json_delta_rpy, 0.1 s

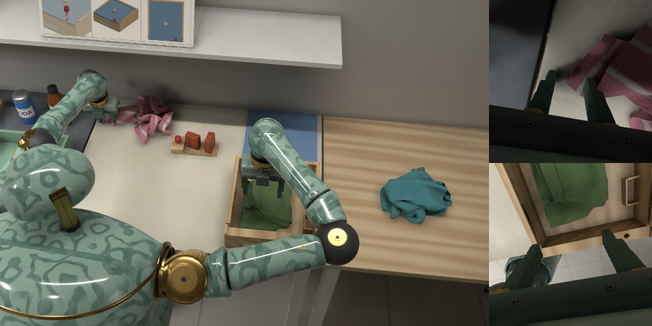R 431 -351 182, 0 0 -100, 7 -100 0, 80. L 758 231 16, 23 5 -97, 16 -99 -2, 37. Base. Camera -340 -425 1213, 64 10 -77, 18 -98 2

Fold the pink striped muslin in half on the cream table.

{"left": {"position": {"x": 0.6, "y": -1.2, "z": -1.1}, "grip": 0.31}}
